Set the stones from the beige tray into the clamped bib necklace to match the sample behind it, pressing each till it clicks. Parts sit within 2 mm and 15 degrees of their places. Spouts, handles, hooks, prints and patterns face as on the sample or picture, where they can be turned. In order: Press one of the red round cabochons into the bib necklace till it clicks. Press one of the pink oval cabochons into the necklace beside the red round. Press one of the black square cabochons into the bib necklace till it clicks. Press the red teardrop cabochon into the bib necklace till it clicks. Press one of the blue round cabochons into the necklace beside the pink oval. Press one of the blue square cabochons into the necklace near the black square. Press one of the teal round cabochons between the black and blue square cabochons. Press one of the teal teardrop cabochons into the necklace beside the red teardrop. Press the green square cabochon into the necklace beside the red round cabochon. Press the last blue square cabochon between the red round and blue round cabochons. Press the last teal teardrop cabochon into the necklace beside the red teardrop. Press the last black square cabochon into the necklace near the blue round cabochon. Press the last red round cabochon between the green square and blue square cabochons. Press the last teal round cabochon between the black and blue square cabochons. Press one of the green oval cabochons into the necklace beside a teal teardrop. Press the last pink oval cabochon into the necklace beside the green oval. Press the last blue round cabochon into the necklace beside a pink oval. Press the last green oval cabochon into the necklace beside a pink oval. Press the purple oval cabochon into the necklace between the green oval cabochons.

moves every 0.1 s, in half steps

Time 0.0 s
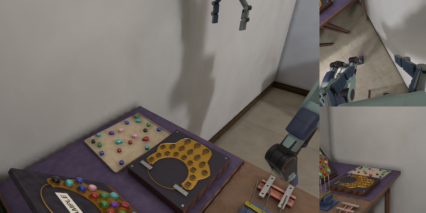C533 R566557483500600500448500586138e615450420

hold
R498500498
R499500494
R496500481
R490500467500502500500
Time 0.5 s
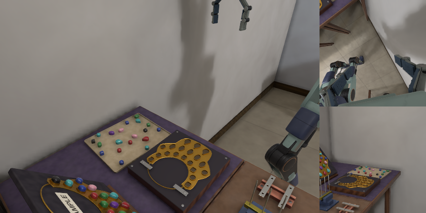C533 R566558481500600500448500585138e615449419

R482502447
R478506428500502500500
R475510415500502500500
R474514409500502500460
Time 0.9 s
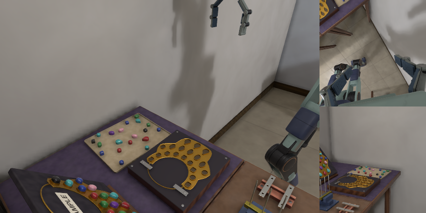C533 R561559467500600500450500586138e617448412

R474516409500504500460
R473520411500504500460
R472524408498502500460e495512454
R472530408498502500460
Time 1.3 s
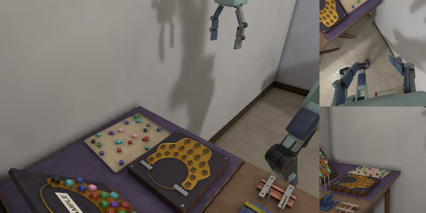C533 R556563447500600500452500588103e617449403

R472534408500502500460
R472536408500504500460
R474540409500504500460
R474544409500502502465
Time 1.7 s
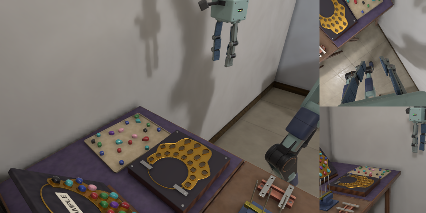C533 R549571427501600501454500589045e615454393

R473546411498502502500
R475548413
R478544428500502500500
R483536441e487530465
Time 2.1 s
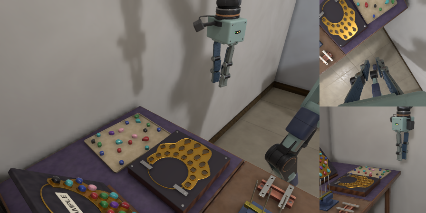C533 R544581409501600500455500589025e611460385

R487522463500502502500
R494512480
R497506493
hold
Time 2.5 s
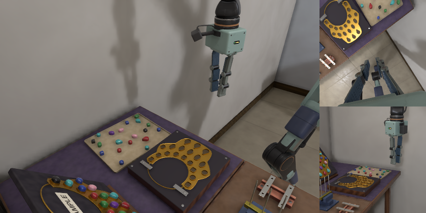C533 R542584403500600500456500590025e610463381

hold
hold
hold
B502497501
B504493504
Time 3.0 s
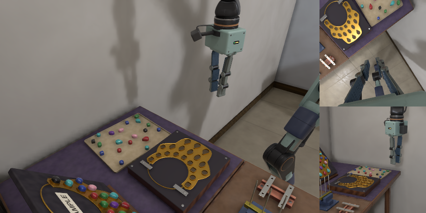C533 R542584404500600500456500590025e610463381

B507489507
R500500500 B510485509
B513480511
B515476513
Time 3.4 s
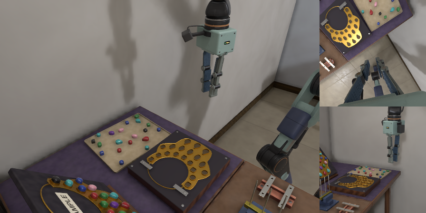C533 R535584403500600500453500588025e604463383

B518473515
B520471517
B521468519
B522466520
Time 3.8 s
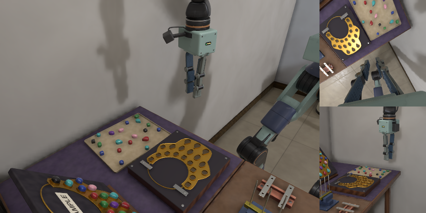C533 R521584402500600500449500586025e593463386

B524464521
B525463521
B525463521
B525463522
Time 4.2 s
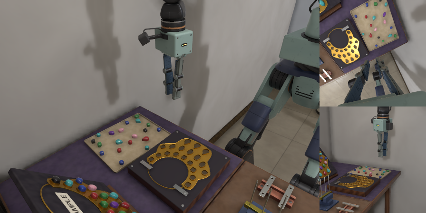C533 R505584400500600500443500582025e577463388

B524464521
B524464521
B523465520
B522467519
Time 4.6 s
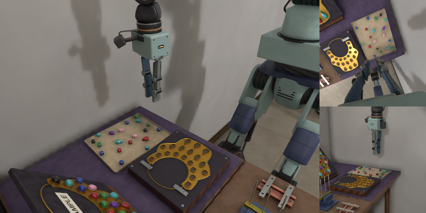C533 R490584397500600500438500579025e563463390

B520470517
B518473515
B515476514
B513480512
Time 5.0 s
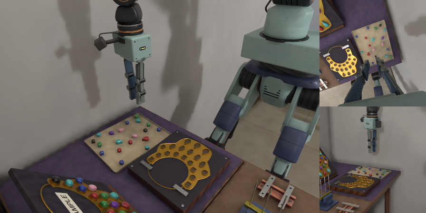C533 R479584395500600500435500576025e551463390

B511484509
B508488507
B505493504
B502497502
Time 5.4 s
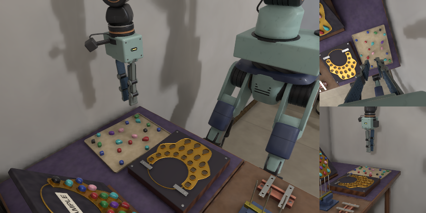C533 R474584393500600500433500575025e546463390

hold
hold
hold
hold
R498510495500502500494
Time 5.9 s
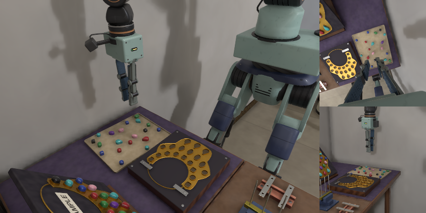C533 R475584393500600500433500575025e546463390

R496520487500504500500
R491536475500508500500
R490548468500512500500
R491556473500510500500
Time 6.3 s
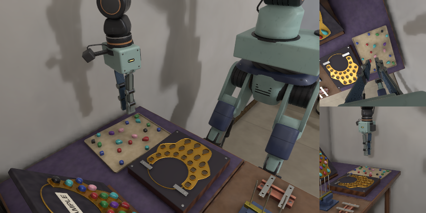C533 R473592389500600500438500578019e543469387

R496558487
R499560497
R500558500
R501554498
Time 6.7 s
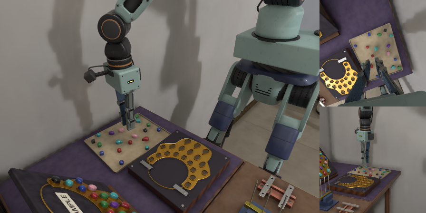C533 R472604387500600500439500579019e538477385

R500546500e486530493
R500538500e488526492
R500530500500502500500
R500522500
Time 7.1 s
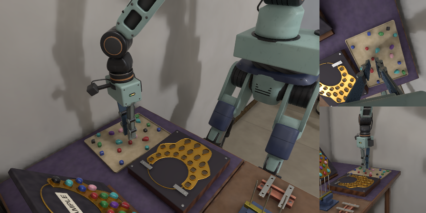C533 R472613386500600500440500580019e536482384

R499514502
R500506500
hold
R500502500
